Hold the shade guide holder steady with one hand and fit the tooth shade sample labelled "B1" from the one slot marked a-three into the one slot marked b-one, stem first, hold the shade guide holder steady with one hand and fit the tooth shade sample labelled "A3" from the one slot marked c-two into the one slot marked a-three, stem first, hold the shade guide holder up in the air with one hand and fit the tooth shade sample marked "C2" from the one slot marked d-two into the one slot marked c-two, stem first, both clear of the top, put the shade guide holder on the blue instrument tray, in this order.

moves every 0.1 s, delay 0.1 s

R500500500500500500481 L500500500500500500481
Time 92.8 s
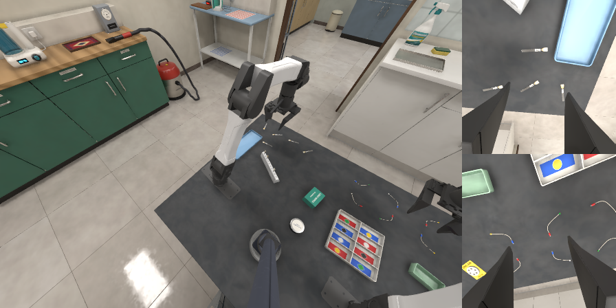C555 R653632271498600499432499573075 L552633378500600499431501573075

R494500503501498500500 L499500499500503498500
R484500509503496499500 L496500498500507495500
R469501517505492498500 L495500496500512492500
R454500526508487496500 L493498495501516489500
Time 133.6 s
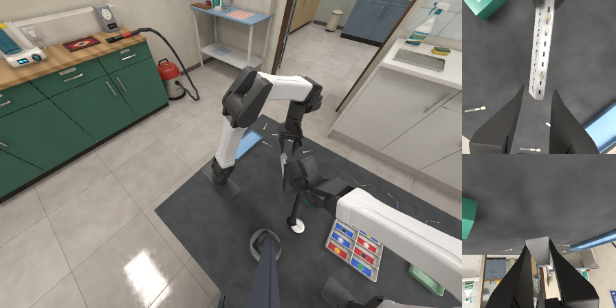C555 R556643309505576564400501506027 L560633337499596472401503514039

L503500502498495501500
hold
L501500501
L501506500499499501507
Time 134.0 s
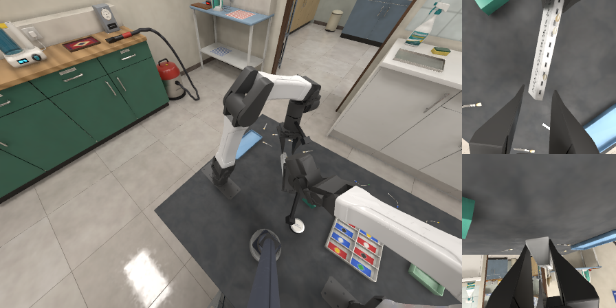C555 R556643309505576564400501507027 L561633338499596470400502509039

L500516498498499501500
L500526497
L499530495497499501500
L500528496
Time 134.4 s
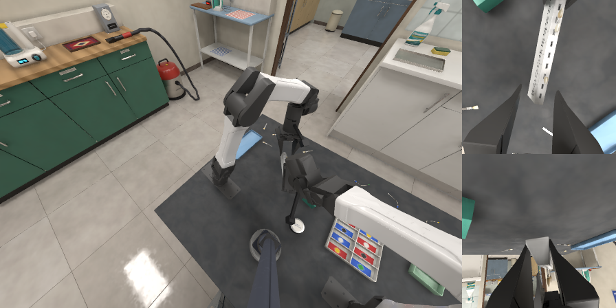C555 R556643309505576564400501507027 L561638338499595470400502509046

L500523496497499500500
L500517497
hold
hold
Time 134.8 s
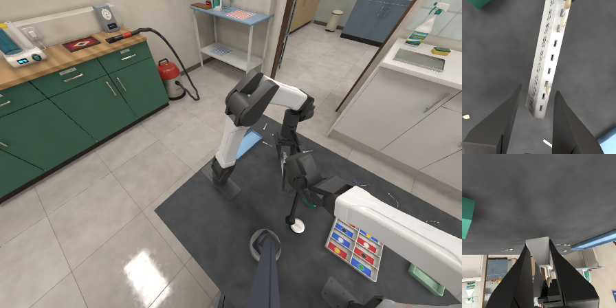C555 R556643309505576564400501507027 L561645337500595468400503508046

hold
L499504498499499501460
L500504498499499501460
L500504499499499501465
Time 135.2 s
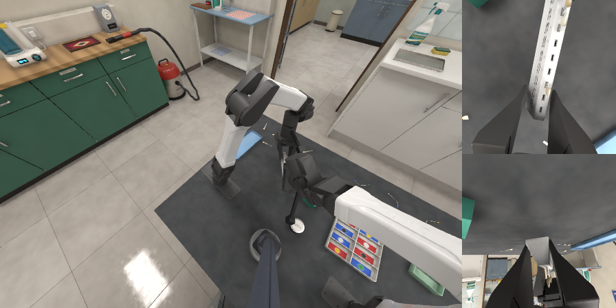C555 R556643309505576564400501507027 L561645337500595468400503508027

hold
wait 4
R498497504501501500519
hold
hold
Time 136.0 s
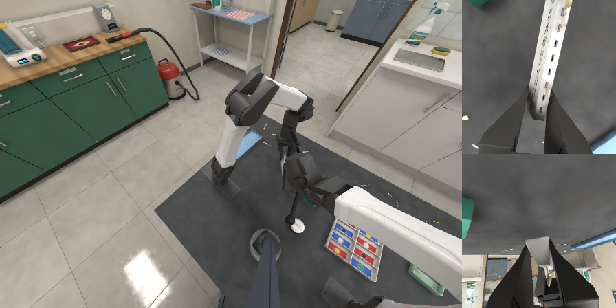C555 R556643309505576564400501507027 L561645337500595468400503508027

hold
R499493502
R500484501
R500474496502500500500 L496503503499501501500
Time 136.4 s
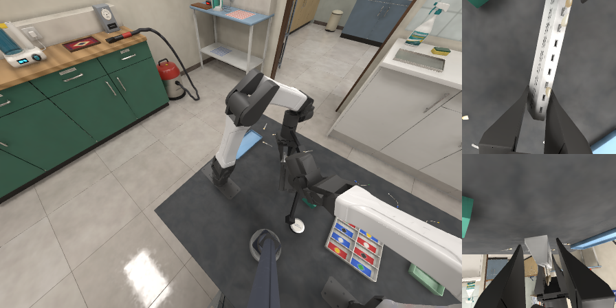C555 R556642310505576565400501507046 L561645337500595468400503508027

R499465490 L491502512500505501500
R499463482501501501500 L482502522500510501500
R499468474500501500500 L474501534500515501500
R500477472 L469501542500519500500
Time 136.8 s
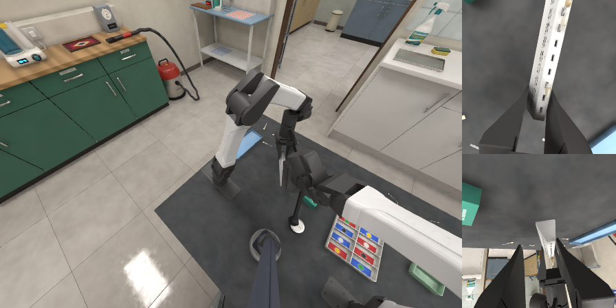C555 R556635306505577564400501506046 L558646340498595469401502514027

R499483477 L466502546500521500500
R500489485 L463503546499522500500
L462503546498522500500
R502500493 L462504545498522500500
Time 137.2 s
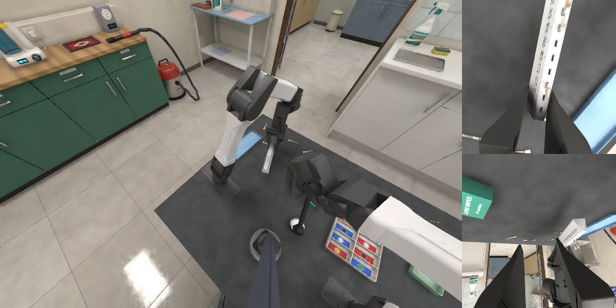C555 R555628299505576565400501507046 L548647355491595471407502536027

L462504545499521500500
L465506542499519501500
L471508538500517500500
L478509531500513500500
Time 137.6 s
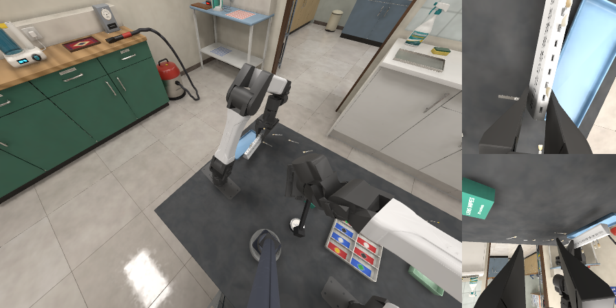C555 R556628299505576564400501507046 L535649372485596475420503560027

L484508523500510500500
L489506515
hold
L497501505500502500500
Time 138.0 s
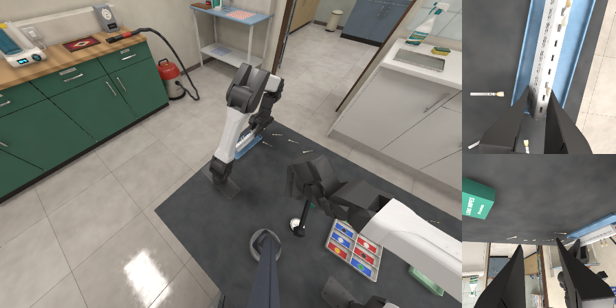C555 R556628299505576564400501507046 L530652379483596476427503568027

hold
hold
L498506501500500501500
L498511500499500502500
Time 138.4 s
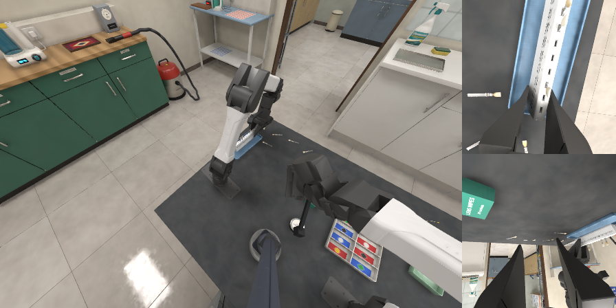C555 R556628299505576564400501507046 L529652379483596476428504569027

L497515499499501502500
L496515497
L495514496
L496512497
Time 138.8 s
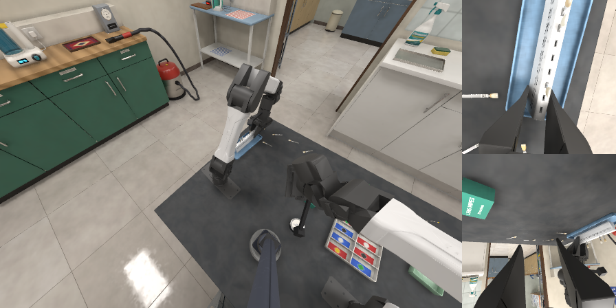C555 R556628299505576564400501507046 L530655379482596477428503569027

L497509498
L497506499499501502500
hold
hold
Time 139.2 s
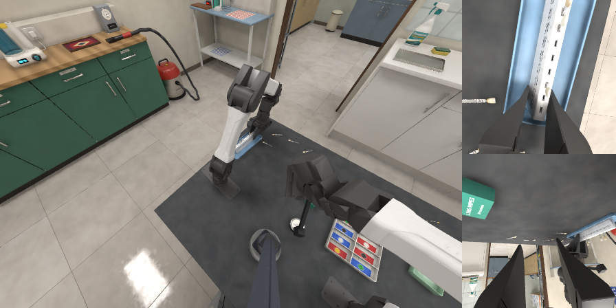C555 R556628299505576564400501507046 L529657379482595476428504569027

L499500501500501501515
L500495502501501500500
L500494503
L500493503
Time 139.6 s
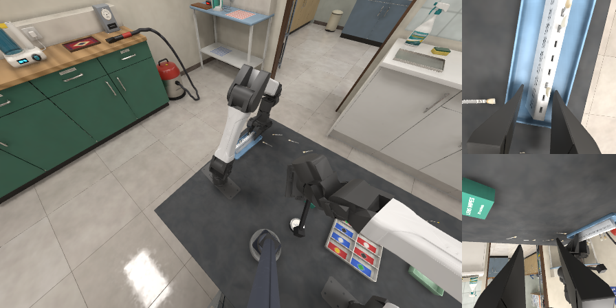C555 R556628299505576564400501507046 L529657379482595476428504569042

L501486503
L501477502
L499465498
L495456492
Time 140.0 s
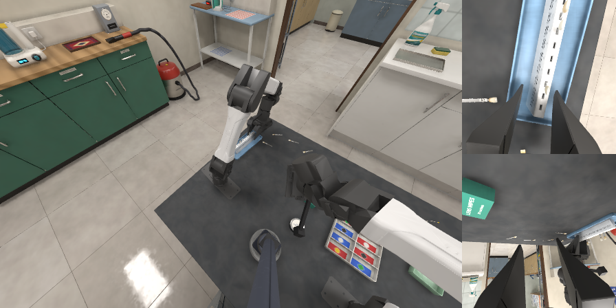C555 R556628299505576564400501507046 L529653379481595476428504569042

L488456480501500500500
L483462471500500500500
L483473471
L486482475499499501500
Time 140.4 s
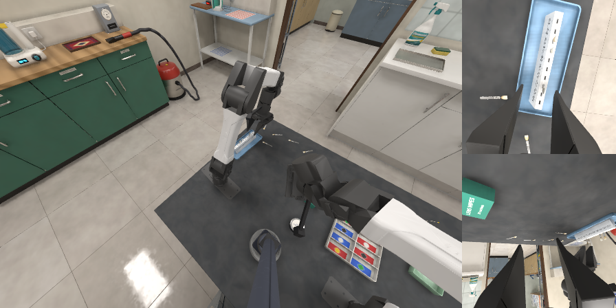C555 R556628299505576564400501507046 L526641374482595476428504569042

L491490484
hold
hold
hold
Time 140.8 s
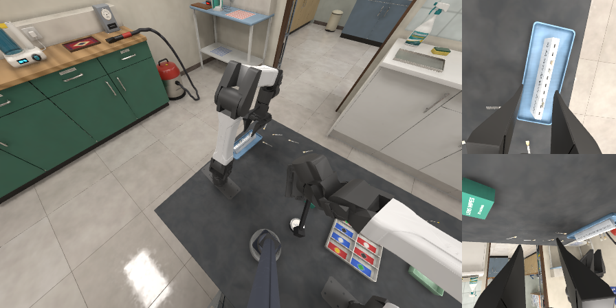C555 R556628299505576564400501507046 L523637368481595476428503569042

L503490501503500497500
L508482507508499494500
L513472514513499490500
L516467518515499488500
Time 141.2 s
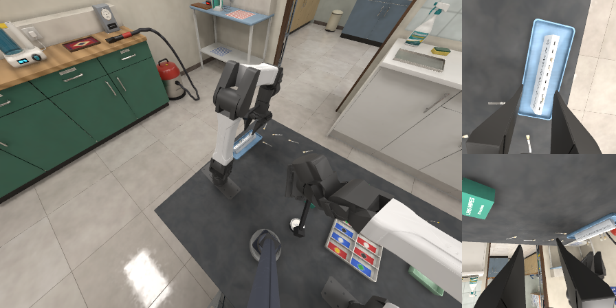C555 R556628299505576564400501507046 L524635370485597480428503569042

L515470517514500489500
L512477513511500492500
L507485507507500495500
hold
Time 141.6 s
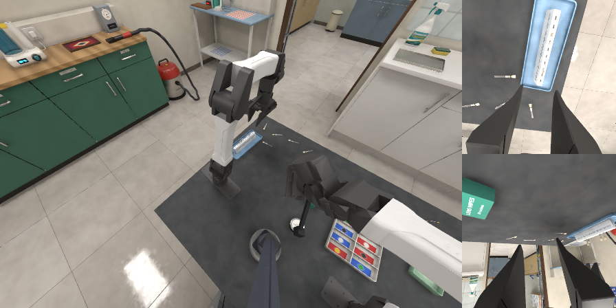C555 R556628299505576564400501507046 L528627375495600494428501569042

hold
hold
hold
hold
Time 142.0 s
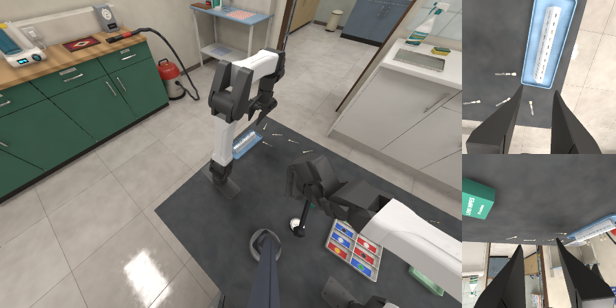C555 R556628299505576564400501507046 L528626375496600495428500569042

hold
hold
hold
hold
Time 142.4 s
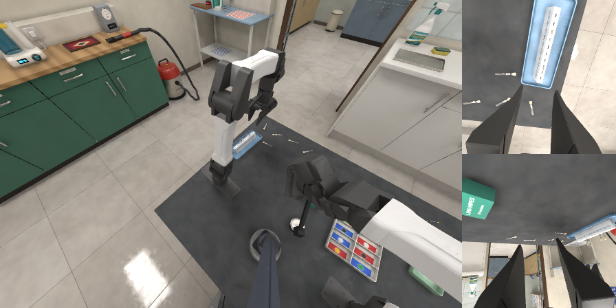C555 R556628299505576564400501507046 L528626375496600495428500569042

done
